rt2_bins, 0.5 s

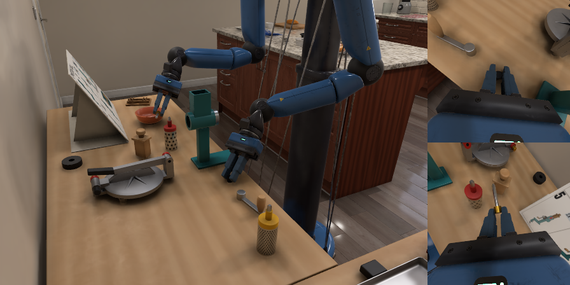R 472 -106 109, 52 51 -69, 85 -40 35, 15. L 370 246 20, 67 38 -64, 49 -87 -1, 17. Base. Camera 738 968 532, -36 -82 -45, -91 41 -1

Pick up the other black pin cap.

0 131 136 137 127 134 133 255 128 128 137 126 127 128 255 128 128 128
